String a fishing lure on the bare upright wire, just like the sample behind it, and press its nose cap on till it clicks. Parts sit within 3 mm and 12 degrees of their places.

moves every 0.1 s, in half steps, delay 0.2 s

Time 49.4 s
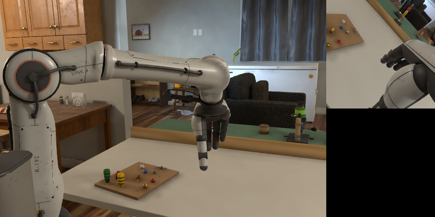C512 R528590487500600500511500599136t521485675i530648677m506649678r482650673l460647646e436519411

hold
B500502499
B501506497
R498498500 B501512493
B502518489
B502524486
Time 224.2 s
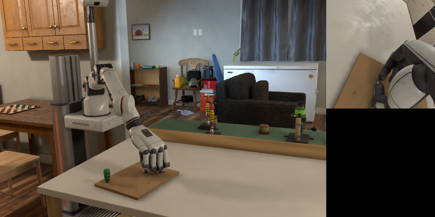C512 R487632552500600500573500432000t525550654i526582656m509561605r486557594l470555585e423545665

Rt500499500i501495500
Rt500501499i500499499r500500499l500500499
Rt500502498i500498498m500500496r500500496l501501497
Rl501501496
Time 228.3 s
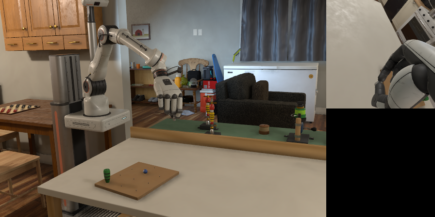C512 R509590607501600499535499406000t524552655i526578657m509563594r486559584l469558576e426497708

R540472600502528502500
R538476600502528504500
R540476600502526504500
R542480602502528502500
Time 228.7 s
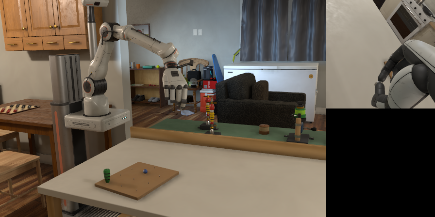C512 R518584628501600499515499401000t524552655i526578657m509563594r486559584l469558576e427493719

R540482602502528502500
R540484602502526502500
R542486602502526502500
R542488602502526502500
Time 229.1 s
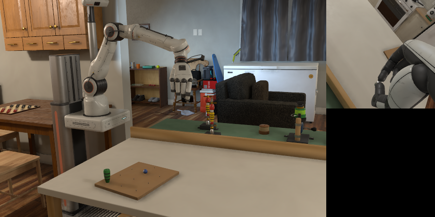C512 R527580649501600499495499400000t524552655i526578657m509563594r486559584l469558576e431493726

R540492602502526502500
R540494602502526502500
R542496602502524502500
R542496602502524500500
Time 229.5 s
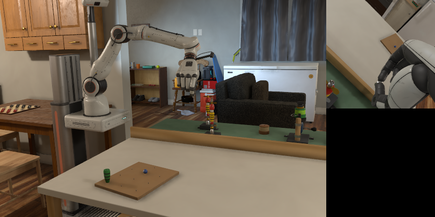C512 R536578672501600499475500403000t524552655i526578657m509563594r486559584l469558576e439496731

R540498604502522500500
R540502604502522500500
R540504602502520502500
R542506600502518502500
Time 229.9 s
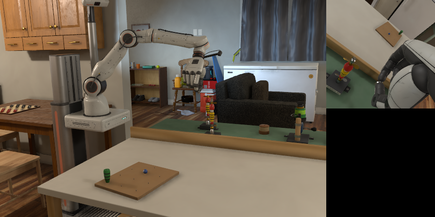C512 R545577694501600499459499409000t524552655i526578657m509563594r486559584l469558576e450503738

R540508598502516500500
R536510590502514500500
R526508570
R518508548
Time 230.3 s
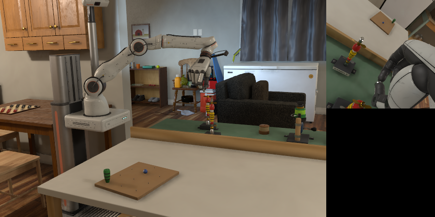C512 R554578712500600499448499414000t524552655i526578657m509563594r486559584l469558576e463515745

R506504522
hold
hold
R498496498502500498500
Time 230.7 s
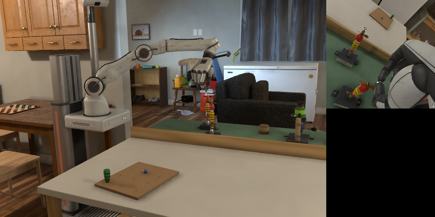C512 R558580723500600499446499416000t524552655i526578657m509563594r486559584l469558576e469524749

hold
hold
hold
hold
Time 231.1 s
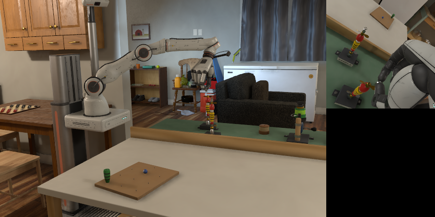C512 R558579723500600500446500416000t524552655i526578657m509563594r486559584l469558576e469524749

R496500498
R494500496
hold
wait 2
R504502494
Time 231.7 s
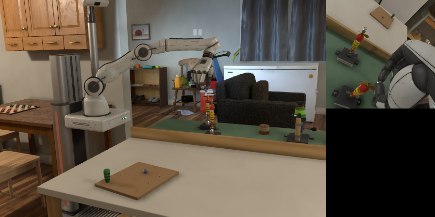C512 R558579723500600500446500416000t524552655i526578657m509563594r486559584l469558576e468523749

R512506490
R510512492
R502514496
R498512498
